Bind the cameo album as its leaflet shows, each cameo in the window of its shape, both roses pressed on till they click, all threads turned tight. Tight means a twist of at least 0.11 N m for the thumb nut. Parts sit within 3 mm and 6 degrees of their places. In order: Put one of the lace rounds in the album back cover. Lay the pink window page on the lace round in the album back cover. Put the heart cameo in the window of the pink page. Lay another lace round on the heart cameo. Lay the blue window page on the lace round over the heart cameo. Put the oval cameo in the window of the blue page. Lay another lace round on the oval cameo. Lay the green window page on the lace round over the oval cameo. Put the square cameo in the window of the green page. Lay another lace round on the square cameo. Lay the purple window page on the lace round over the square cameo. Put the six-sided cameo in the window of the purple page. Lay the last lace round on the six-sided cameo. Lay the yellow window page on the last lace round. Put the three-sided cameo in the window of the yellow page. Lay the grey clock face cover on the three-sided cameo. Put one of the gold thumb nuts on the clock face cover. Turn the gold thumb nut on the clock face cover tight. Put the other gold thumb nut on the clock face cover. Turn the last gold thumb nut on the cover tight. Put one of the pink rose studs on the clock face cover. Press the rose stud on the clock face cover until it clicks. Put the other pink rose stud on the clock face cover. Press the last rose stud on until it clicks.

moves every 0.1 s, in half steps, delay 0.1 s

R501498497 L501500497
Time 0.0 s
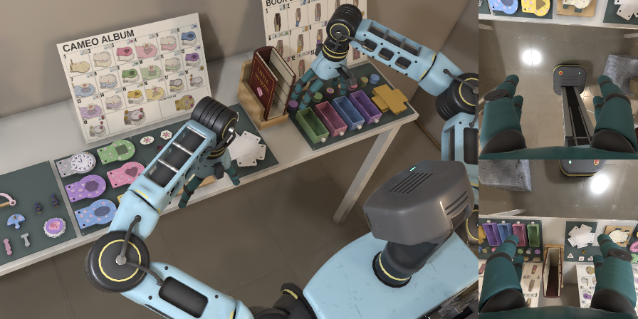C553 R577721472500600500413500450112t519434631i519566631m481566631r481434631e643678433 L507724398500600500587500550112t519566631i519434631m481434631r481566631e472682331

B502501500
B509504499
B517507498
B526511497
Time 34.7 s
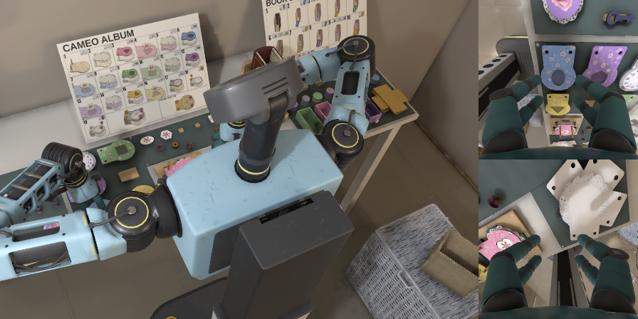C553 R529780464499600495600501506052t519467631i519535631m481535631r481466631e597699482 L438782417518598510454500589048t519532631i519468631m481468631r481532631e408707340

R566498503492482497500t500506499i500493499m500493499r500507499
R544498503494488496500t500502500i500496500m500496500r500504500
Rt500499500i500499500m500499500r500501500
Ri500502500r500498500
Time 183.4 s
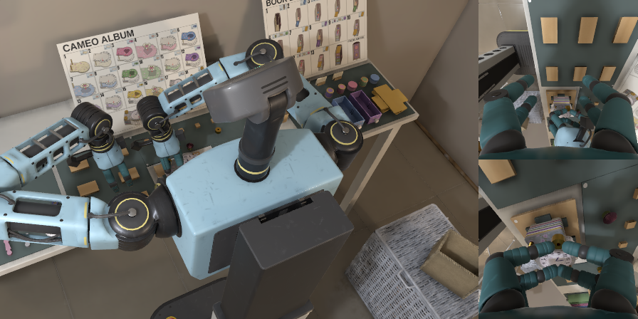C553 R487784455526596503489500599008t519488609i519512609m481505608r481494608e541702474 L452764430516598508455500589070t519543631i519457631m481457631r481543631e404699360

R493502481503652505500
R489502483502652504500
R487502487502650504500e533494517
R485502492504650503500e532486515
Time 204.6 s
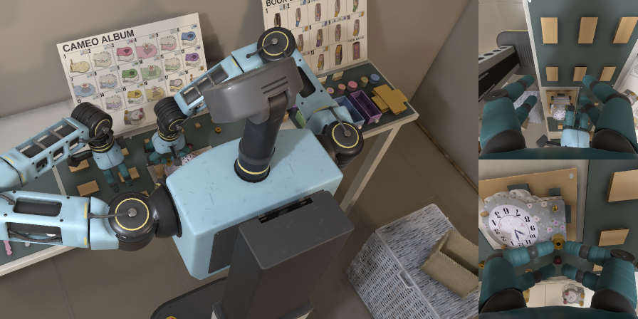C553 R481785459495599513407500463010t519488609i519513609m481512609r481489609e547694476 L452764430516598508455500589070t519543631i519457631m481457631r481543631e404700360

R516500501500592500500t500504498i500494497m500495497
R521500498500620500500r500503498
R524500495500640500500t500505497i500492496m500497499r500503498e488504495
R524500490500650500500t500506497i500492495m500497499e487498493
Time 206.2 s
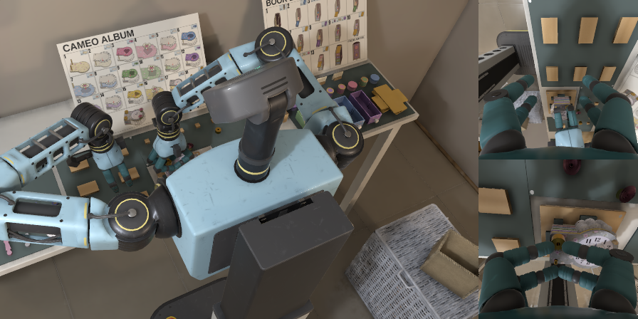C553 R484785450506599488590500543008t519488609i519512609m481506606r481494606e545693475 L451764430516598508455500589070t519543631i519457631m481457631r481543631e404700360

R479502504498654501500
R480502510498654501500
R484502512498654501500
R487502518500654500500
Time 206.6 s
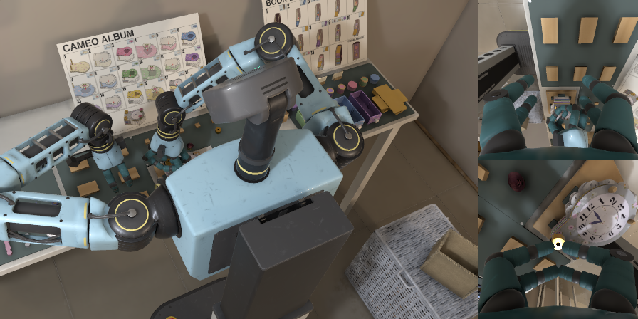C553 R480785450494599488591500458008t519488609i519512609m481506606r481494606e544687474 L451764429516598508455500589070t519543631i519457631m481457631r481543631e404700360

R491502522501654502500
R495500525501654502500e470454457
R501500524501652502500e480476474
R505500524501646502500e488490486
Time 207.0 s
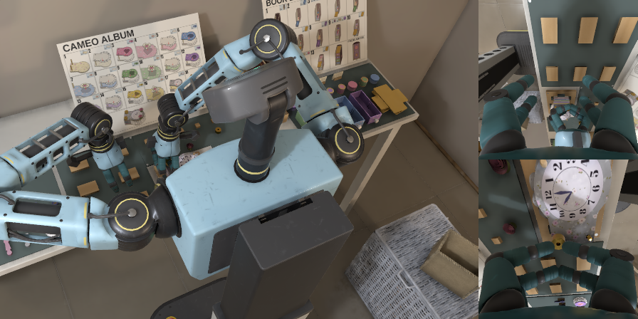C553 R478785453487599497525500403008t519488609i519512609m481506606r481494606e540679468 L451764430516598508455500589070t519543631i519457631m481457631r481543631e404700360

R507500519501624502500
R507500514501596502500
R506500508501558502500
R504500504500530500500
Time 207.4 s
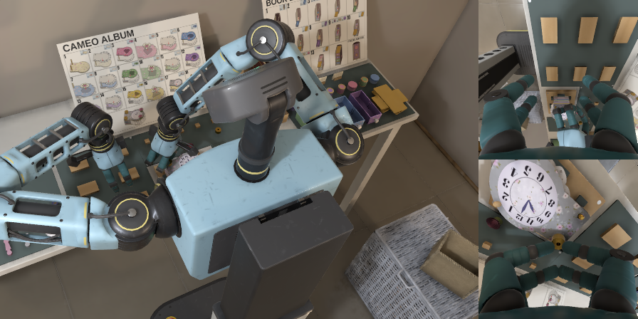C553 R478785457488599507453500412008t519488609i519512609m481506606r481494606e538677465 L452764430516598508455500589070t519543631i519457631m481457631r481543631e404700360

R503500501500510500500
hold
hold
R502500499500498500500t500505497i500492496
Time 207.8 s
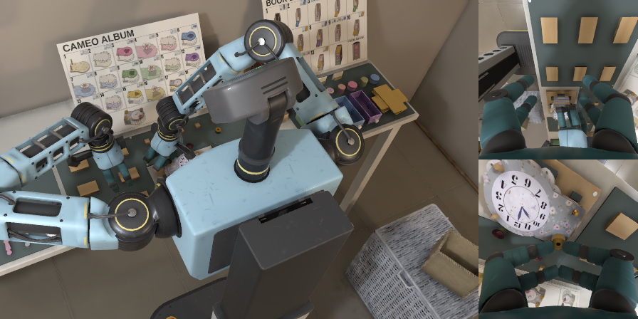C553 R479785458489599508442500419008t519488609i519512609m481506606r481494606e537676463 L451764430516598508455500589070t519543631i519457631m481457631r481543631e404700360

R502498499500492500500t500502499i500497499m500499500r500501500
R500498496500470500500t500499500i500501500m500501500r500499500
R498498492500442500500t500497500i500504500m500503500r500497500
R497500486500408500500t500495500i500505500m500505500r500495500
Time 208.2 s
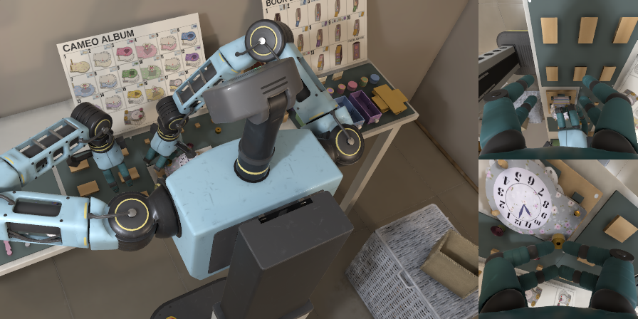C553 R478785457488599507450500414009t519488609i519513609m481507606r481493607e538676464 L451764430516598508455500589070t519543631i519457631m481457631r481543631e404700360

R499500480500378500500i500503500m500507501r500493501
R502500477499360503500t500498500m500506502r500493502
R506500477499350503500m500505502
R512500479498346501500m500503502
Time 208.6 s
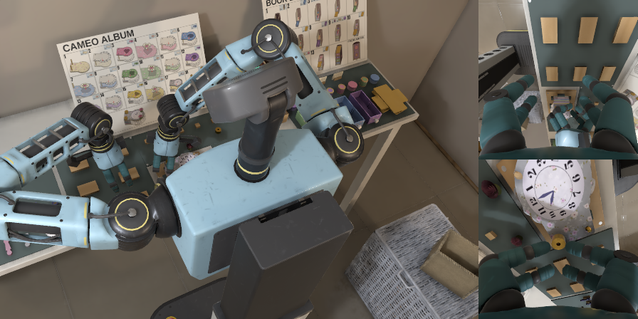C553 R478785454487599498515500401017t519483609i519516609m481514607r481486608e542682470 L451764430516598508455500589070t519543631i519457631m481457631r481543631e404700360

R514500479500344500500r500498501
R518500482500344500500
R521500485498346501500
R525500492498346501500
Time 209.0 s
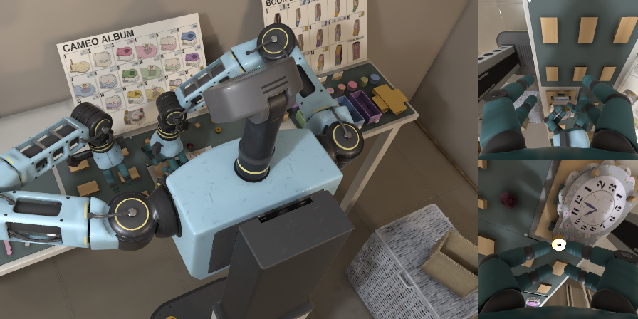C553 R480785451494599488586500450017t519483609i519516609m481516609r481484609e546690475 L451764430516598508455500589070t519543631i519457631m481457631r481543631e404700360

R528500497498346501500e500524504
R528500502500344500500m500501500
R525498505500344500500
R521498510500344500500
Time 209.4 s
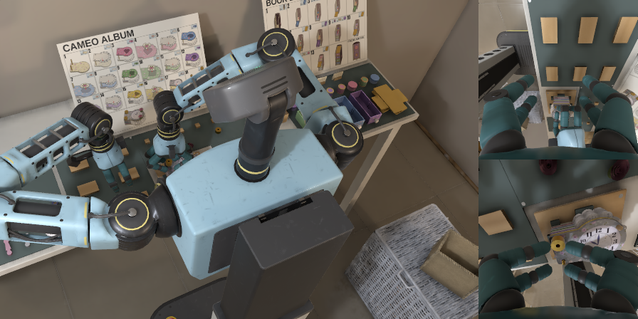C553 R484785451505599487594500535017t519483609i519516609m481516609r481484609e547695477 L451764430516598508455500589070t519543631i519457631m481457631r481543631e404700360

R519500515498346501500
R514500520498346501500
R512500523500346500500
R505498524500344500500e490494494
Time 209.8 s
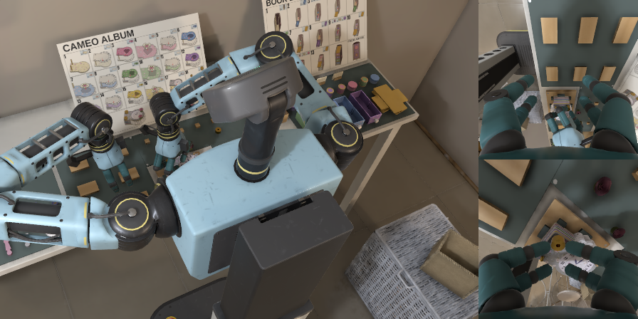C553 R487786453513599495532500595017t519483609i519516609m481517609r481484609e546698477 L451764430516598508455500589070t519543631i519457631m481457631r481543631e404700360

R500498522500344500500
R495500521500346500500
R491500518500346500500
R486500516500346500500
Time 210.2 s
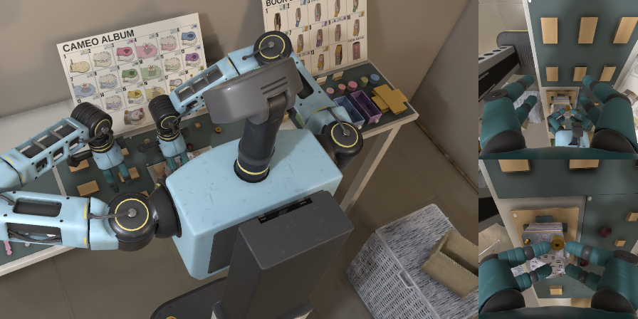C553 R487785457512599507447500584017t519483609i519516609m481517609r481484609e545697476 L451764430516598508455500589070t519543631i519457631m481457631r481543631e404700360

R482498513500346500500
R481500507500348500500
R481500503501354502500e509496504
R484500499501374502500e509496504
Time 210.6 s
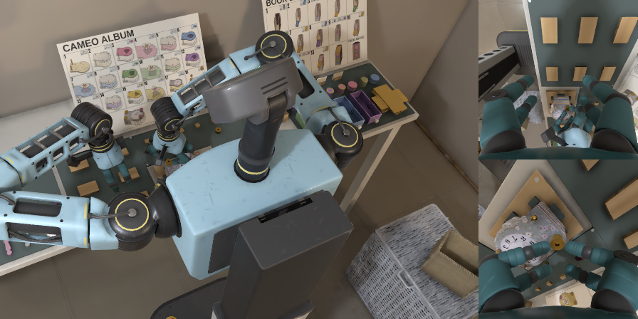C553 R483786460502599513401500513017t519483609i519516609m481517609r481484609e546697476 L451764430516598508455500589070t519543631i519457631m481457631r481543631e404700360

R487498497501404502500e505492502
R494498496500442500500
R497498499500472500500
hold
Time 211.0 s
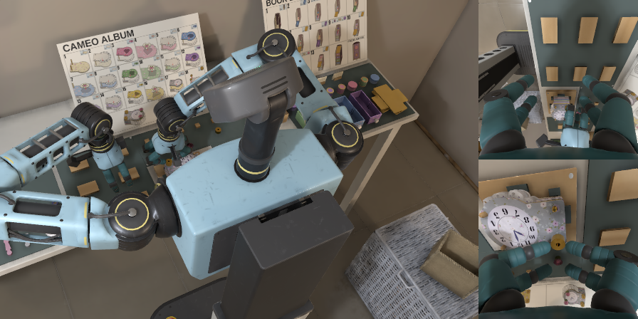C553 R481786459495599513408500461017t519483609i519516609m481517609r481484609e547696477 L451764430516598508455500589070t519543631i519457631m481457631r481543631e404700360

hold
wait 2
R504498498500504500500t500505500i500495500m500495500r500505500
R504500498500506500500
R504500500500510500500t500505500i500495500m500495500
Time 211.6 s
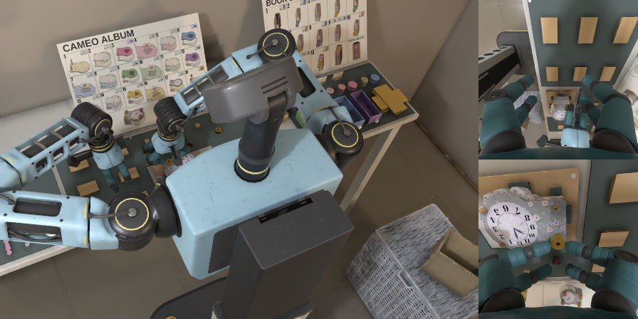C553 R481786460494599513409500460015t519484609i519516609m481516609r481484609e547696477 L451764430516598508455500589070t519543631i519457631m481457631r481543631e404700360

R504500500500514500500t500501500i500499500m500495500r500505500
R507500501500530500500t500500499m500495500r500505500
R510500502500554500500m500495500
R516500501500586500500t500499500m500495500r500505500
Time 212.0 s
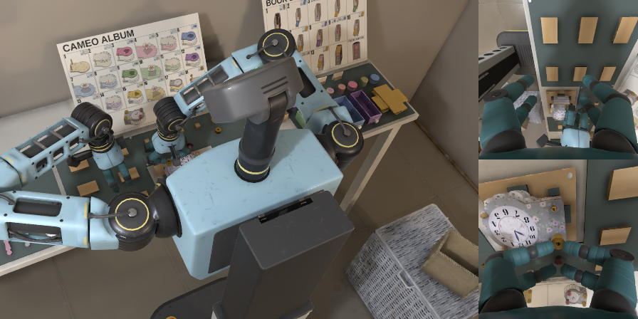C553 R481785460496599513406500467009t519487609i519513609m481510609r481491609e547696477 L451764430516598508455500589070t519543631i519457631m481457631r481543631e404700360

R521500498501614502500t500501500i500497499m500499499r500501499
R524500495502634499500t500505497i500492495m500495495r500505495
R524500490502642499500t500508495i500488492m500491492r500509492
R521500488500646500500t500509494i500487491m500490492r500510492
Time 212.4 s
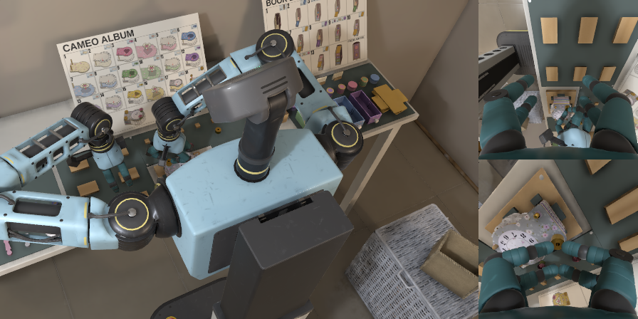C553 R484785460503599513403500524008t519487609i519512609m481507608r481493608e546696476 L451764430516598508455500589070t519543631i519457631m481457631r481543631e404700360

R519502484500648500500e495506498
R515502481500648500500e497504499
R512502479500648500500e497502499
R506502477502648499500
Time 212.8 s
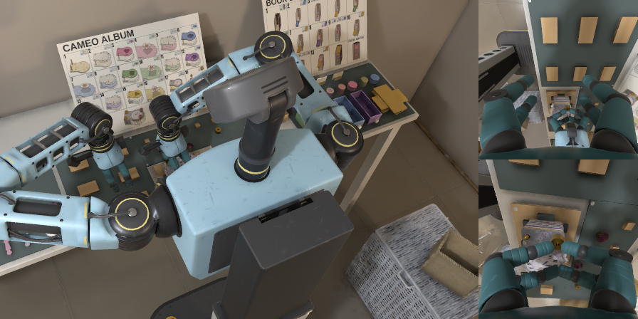C553 R487785457512599506453500588008t519487609i519512609m481505607r481495607e545697476 L452764430516598508455500589070t519543631i519457631m481457631r481543631e404699360

R502502477500648500500
R496502478500646500500
R492502479500646500500
R488502484500648500500e505494502
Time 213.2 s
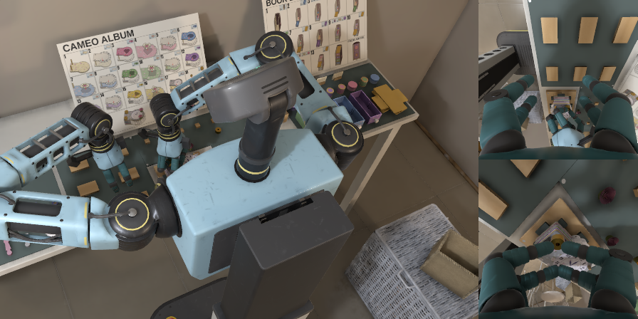C553 R487785453512599495535500594008t519487609i519512609m481505607r481495607e546697477 L452764430516598508455500589070t519543631i519457631m481457631r481543631e404699360

R484502486500648500500e505492502
R482502491500648500500e504486500
R481502494498644501500e504484500
R482502500498628501500
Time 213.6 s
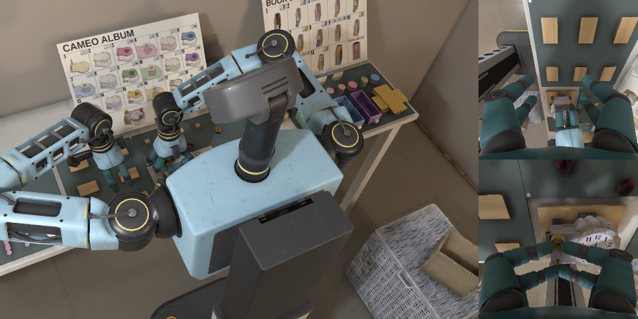C553 R484786450505599488593500536008t519487609i519512609m481505607r481495607e547696477 L451764429516598508455500589070t519543631i519457631m481457631r481543631e404700360

R486502503498612501500
R488502504498594501500
R489502505500582500500
R492502506500576500500
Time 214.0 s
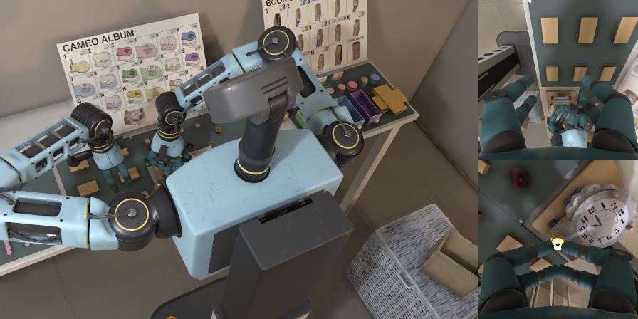C553 R481786450496599487595500469008t519487609i519512609m481505607r481495607e547693476 L451764430516598508455500589070t519543631i519457631m481457631r481543631e404699360

R493502508501574502500
R494502510501574502500
R494502510501574502500
R495502512498574501500e489478487
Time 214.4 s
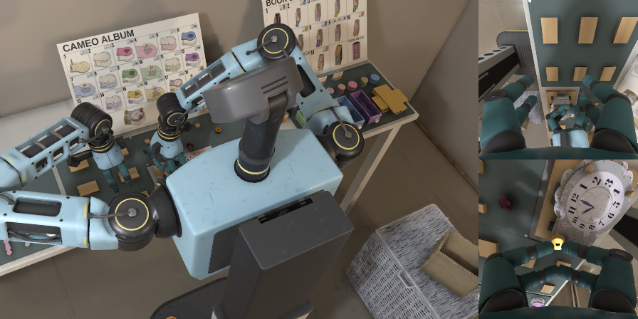C553 R479786451491599490573500432008t519488609i519512609m481505607r481495607e546690475 L451764430516598508455500589070t519543631i519457631m481457631r481543631e404699360

R496502511498572501500e488476486
R497502513501572502500e486478485
R497502513501572502500e486478485
R500502513501574502500
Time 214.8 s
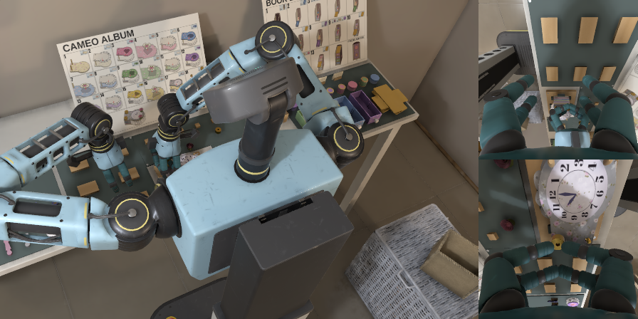C553 R478786453488599494538500408008t519488609i519512609m481505607r481495607e544686473 L451764430516598508455500589070t519543631i519457631m481457631r481543631e404700360

R500502513501574502500
R502502513500574500500
R503502514500572500500
R504502513500574500500
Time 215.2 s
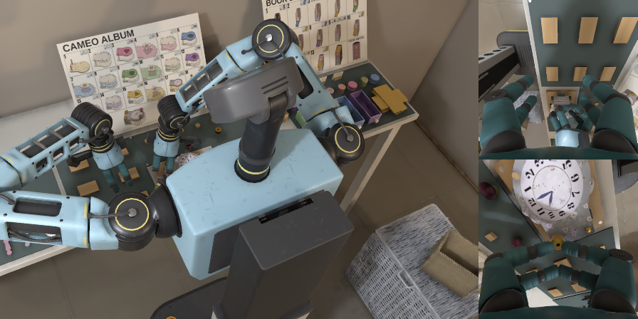C553 R478786455486599500497500400008t519488609i519512609m481505607r481495607e542682470 L451764430516598508455500589070t519543631i519457631m481457631r481543631e404699360

R506502513501572502500
R506502513501568502500
R507502510501560502500
R506502508501540502500
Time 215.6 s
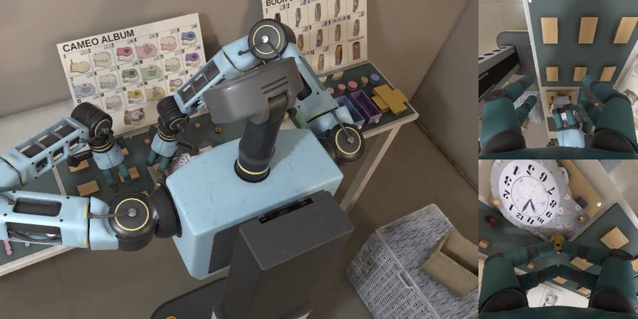C553 R478786457487599506457500410008t519488609i519512609m481505607r481495607e539679467 L451764430516598508455500589070t519543631i519457631m481457631r481543631e404699360

hold
R502500499500496500500
hold
hold
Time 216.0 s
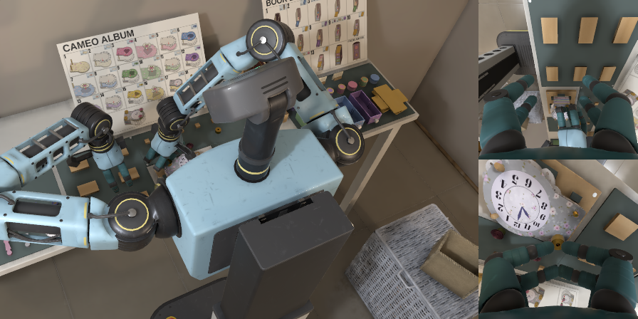C553 R479786457488599508443500418008t519488609i519512609m481505607r481495607e538677465 L451764430516598508455500589070t519543631i519457631m481457631r481543631e404699360

hold
hold
R502498499500496500500t500507496i500490493m500493495r500507495
R502498499500492500500t500502499i500497498m500498499r500502499
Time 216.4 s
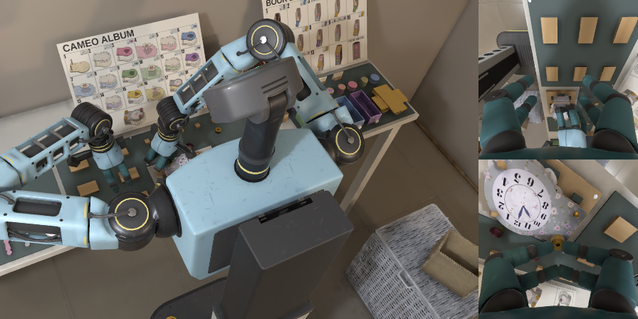C553 R478786457488599507446500416008t519488609i519512609m481505607r481495607e539678466 L451764430516598508455500589070t519543631i519457631m481457631r481543631e404699360

R501498497500474500500t500499500i500501500m500501500r500499500
R499498494503452501500t500496500i500503500m500503500r500497500
R498500487501420502500t500494500i500505500m500505500r500495500
R498500483500394500500t500497500i500504500m500508500r500493500
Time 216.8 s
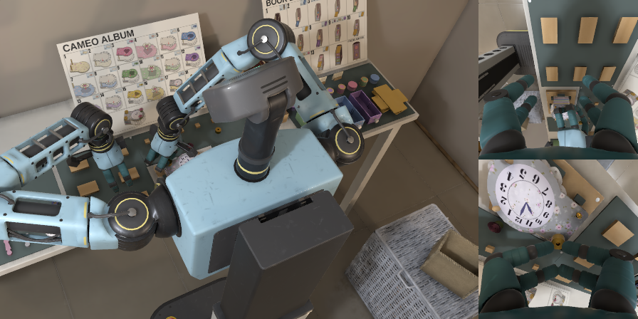C553 R478785457488599506457500410010t519487609i519513609m481507608r481493608e539678467 L451764430516598508455500589070t519543631i519457631m481457631r481543631e404699360

R501500479500376500500r500493501
R504500480500368500500m500505501
R508502480501366502500m500503501r500497501
R511502481501370502500r500498501
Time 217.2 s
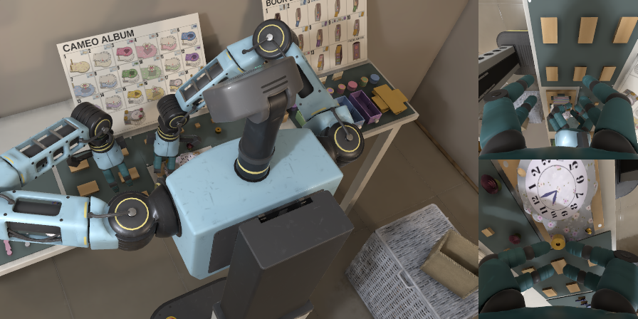C553 R478786454487599497520500402017t519483609i519517609m481514608r481486608e543684472 L451764430516598508455500589070t519543631i519457631m481457631r481543631e404699360

R511502486501390502500
R510500488500416500500
R507500492498450501500
R504498496498476501500
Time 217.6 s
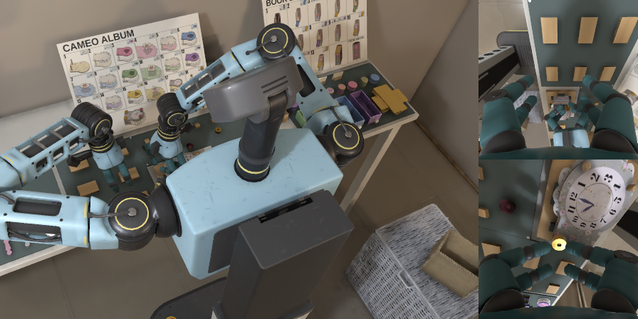C553 R479786451491599490576500435017t519483609i519517609m481516609r481484609e546690475 L451764430516598508455500589070t519543631i519457631m481457631r481543631e404699360

hold
hold
hold
hold
Rt500505500i500495500m500495500r500505500
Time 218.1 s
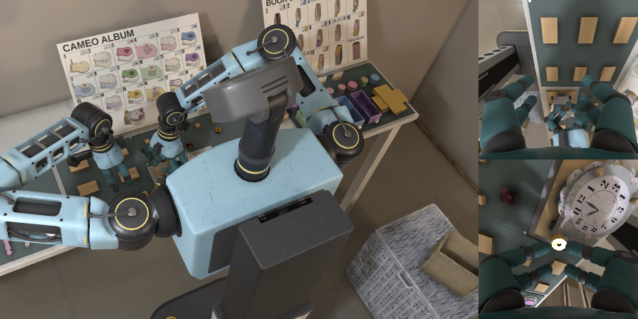C553 R479786451492599488582500443017t519483609i519517609m481516609r481484609e547691476 L451764430516598508455500589070t519543631i519457631m481457631r481543631e404699360

hold
Rt500505500i500495500r500505500
Rt500505500i500501499m500495500r500505500
Rt500499500i500501499m500495500r500505500
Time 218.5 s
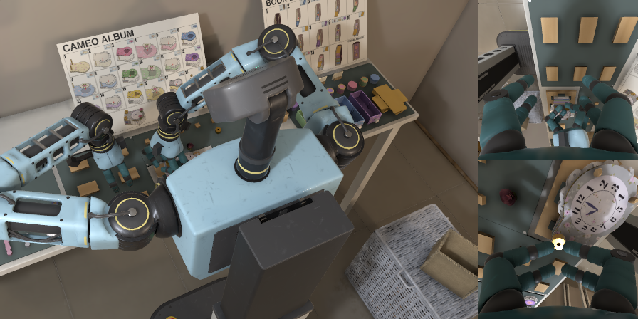C553 R480786451492599488582500443010t519488609i519514610m481511609r481489609e547691476 L452764430516598508455500589070t519543631i519457631m481457631r481543631e404699360

Rm500495500r500505500
Rt500498500m500495500r500505500
Rt500503499i500497498m500499498r500502498
Rt500504498i500496498m500498497r500502497
Rt500504498i500496498
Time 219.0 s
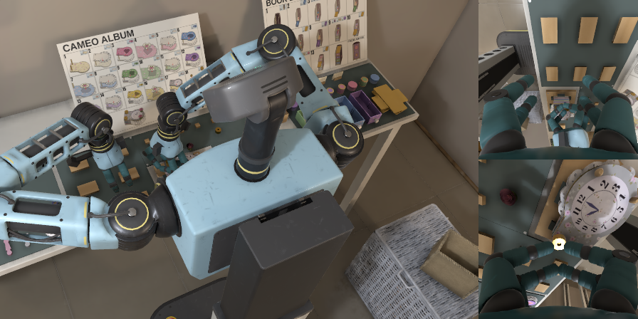C553 R479786451492599488582500443009t519489609i519514608m481507609r481494609e547691476 L451764430516598508455500589070t519543631i519457631m481457631r481543631e404699360

Ri500496498m500497498r500502498
Rt500504498i500495498m500497498r500503498
Ri500494497m500496498
Rm500496497r500504497
hold
Rt500505497i500492495m500495496r500505496
R502502499500502500500t500506497r500506496
R501502502500518500500t500506496i500491494m500494496
R499502503500536500500r500507495
R500502504500548500500t500507496i500490494m500493495
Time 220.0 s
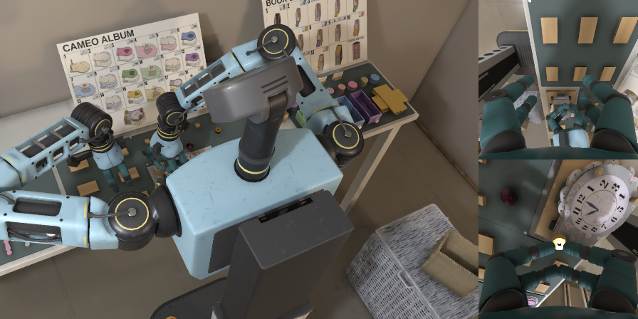C553 R479786451492599489581500441008t519489609i519514608m481506607r481494607e547691476 L451764430516598508455500589070t519543631i519457631m481457631r481543631e404699360

R500502504500550500500t500507495i500489493r500508494
R502502504500536500500t500508495i500489492m500492494
hold
Rt500509494i500487491m500491493r500509493
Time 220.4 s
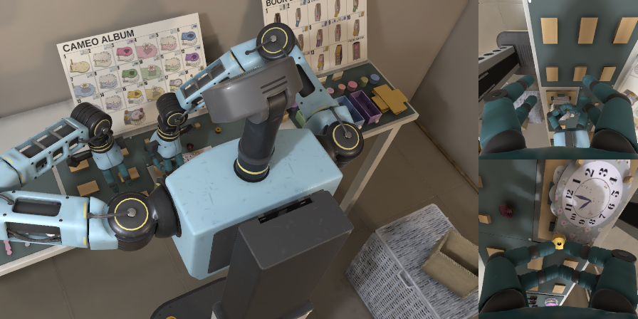C553 R478786452489599491564500423008t519489609i519514608m481506607r481495607e546689475 L451764430516598508455500589070t519543631i519457631m481457631r481543631e404699360

R504504500500504500500
Rt500509493i500486490m500490492r500510492
hold
Rt500510493i500485489m500489491r500511491
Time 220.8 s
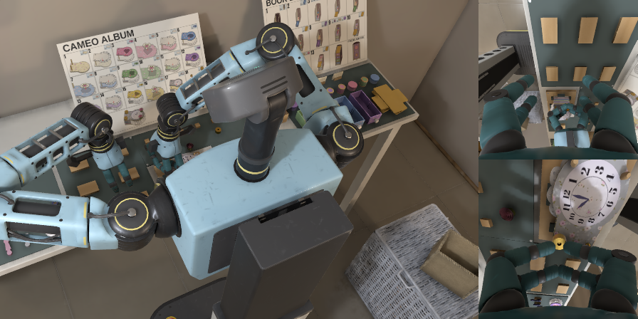C553 R478786452489599492561500421008t519489609i519514608m481505607r481495607e546689475 L451764430516598508455500589070t519543631i519457631m481457631r481543631e404699360

R503502501498510501500
R502502504498528501500
R500502504498542501500e491486491
R500502504501550502500
